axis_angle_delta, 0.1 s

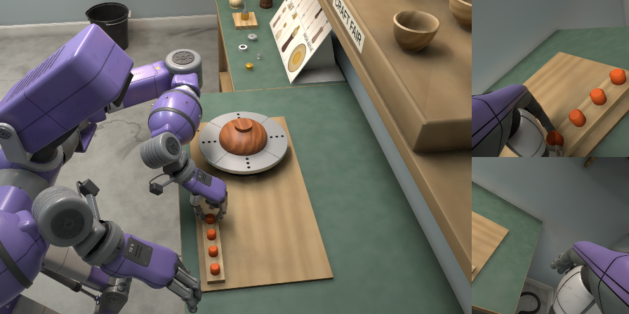R 406 -265 262, 0 0 -100, 100 0 0, 96, tips 15 -12 123, 21 106 124, 4 106 125, -13 107 122. L 440 67 42, 0 0 -100, -100 1 0, 11, tips 15 -28 124, 15 -64 125, 6 -43 74, -10 -40 66. Base. Camera 564 -655 949, -6 72 -70, 100 9 0

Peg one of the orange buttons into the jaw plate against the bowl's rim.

right position: 0.0 0.0 0.0
left position: 0.0 0.0 0.0; gripper: 0.0; thumb: 0.0 -0.3 0.0; index: 0.0 0.4 0.0; middle: 0.0 0.0 0.0; ring: 0.0 -0.1 -0.1
base: 0.0 0.0 0.0
